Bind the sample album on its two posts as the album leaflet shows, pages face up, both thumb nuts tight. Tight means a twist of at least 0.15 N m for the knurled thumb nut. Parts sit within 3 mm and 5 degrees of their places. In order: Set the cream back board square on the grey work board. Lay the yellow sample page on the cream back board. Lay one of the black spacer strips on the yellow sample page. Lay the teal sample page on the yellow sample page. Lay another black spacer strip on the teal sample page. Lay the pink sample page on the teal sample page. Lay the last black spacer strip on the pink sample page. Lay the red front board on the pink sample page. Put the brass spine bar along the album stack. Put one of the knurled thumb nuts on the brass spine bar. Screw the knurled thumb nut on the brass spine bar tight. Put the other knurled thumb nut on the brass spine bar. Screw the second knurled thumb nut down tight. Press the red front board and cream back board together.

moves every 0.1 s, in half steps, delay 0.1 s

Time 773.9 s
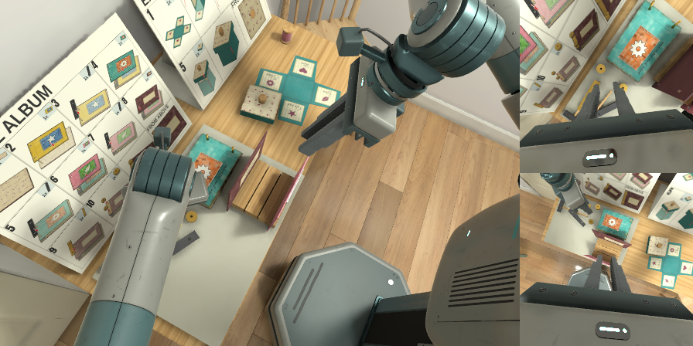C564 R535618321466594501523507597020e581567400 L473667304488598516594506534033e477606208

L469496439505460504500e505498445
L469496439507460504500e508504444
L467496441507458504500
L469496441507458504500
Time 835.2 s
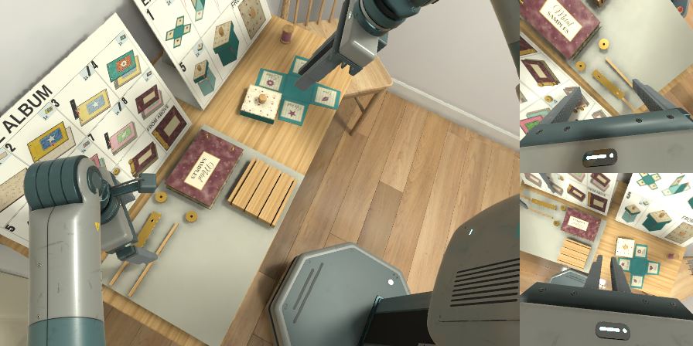C564 R535618356467594511525497597020e609565415 L461668295514599506543500410124e477609210

L499494498496540499500
L499494498499542498500
L499496498499542498500
L499496498497540497500
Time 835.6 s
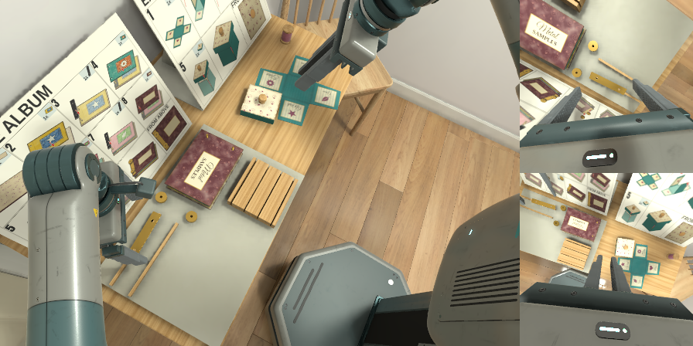C564 R535618356467594511525497597020e609565415 L461668295516599500518497402124e477608214

L499496498497540497500
L498494499497542497500
L498496499499542498500
L499494498499540496500
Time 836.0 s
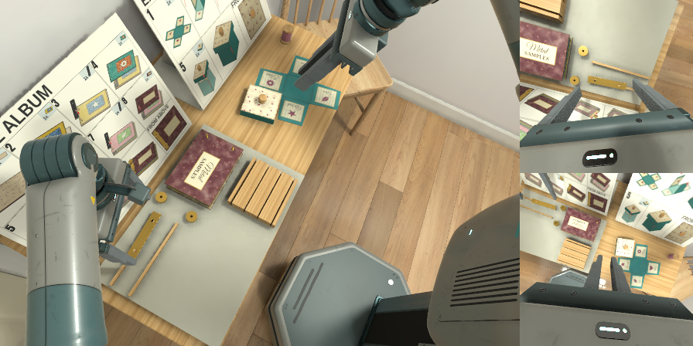C564 R535618356467594511525497597020e609565415 L460667295517598495492496400124e477607218

L499496498497538495500
L499504498497534495500
L499512498499526498500
L501516498501516498500
